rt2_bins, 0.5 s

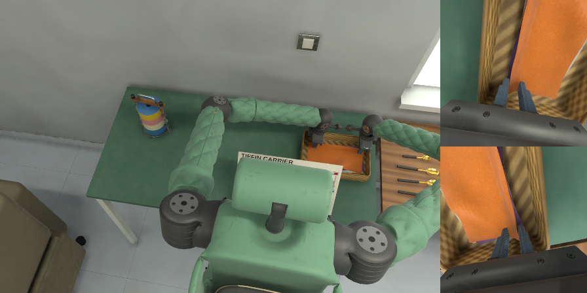R 774 -366 40, 0 1 -100, 100 1 0, 20. L 769 -157 41, 0 0 -100, -100 -2 0, 20. Base. Camera -262 17 1672, 49 14 -86, 20 -98 -5

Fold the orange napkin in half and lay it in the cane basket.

0 138 128 145 129 128 128 208 138 128 145 128 128 128 208 128 128 128
